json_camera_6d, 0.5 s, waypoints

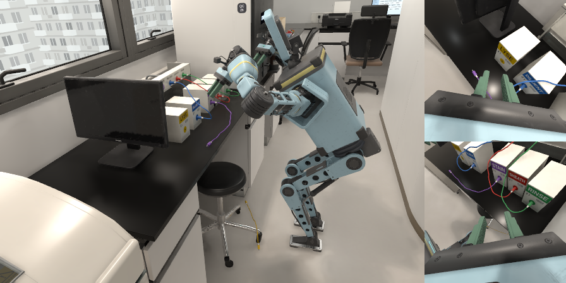R 259 -464 1803, -57 82 -1, -53 -36 77, 40. L -4 -218 1389, -60 79 15, -33 -41 85, 27. Base. Camera 1504, -6 -89 -45
{"right": {"position": [0.259, -0.464, 1.803], "rotation": [-0.626, -0.444, -0.641, -0.532, -0.358, 0.767], "gripper": 0.040}, "left": {"position": [-0.004, -0.218, 1.389], "rotation": [-0.731, -0.459, -0.504, -0.329, -0.410, 0.851], "gripper": 0.027}, "base": [0.000, 0.000, 0.000]}

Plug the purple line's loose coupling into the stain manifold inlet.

{"right": {"position": [0.259, -0.464, 1.804], "rotation": [-0.626, -0.444, -0.641, -0.532, -0.357, 0.767], "gripper": 0.040}, "left": {"position": [-0.013, -0.099, 1.387], "rotation": [-0.497, -0.347, -0.795, -0.769, -0.248, 0.589], "gripper": 0.027}, "base": [0.000, 0.000, 0.000]}
